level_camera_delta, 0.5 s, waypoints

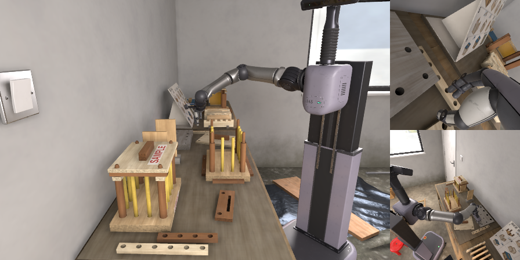R 4 387 1449, 0 100 0, -13 0 99, 30, tips 13 18 105, 20 61 106, 5 60 105, -8 34 55. Base. Camera 483, -1 28 96, 100 2 0

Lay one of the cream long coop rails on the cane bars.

R488547569500521500499t500500500i500500500m500500500r500500500 B500500500
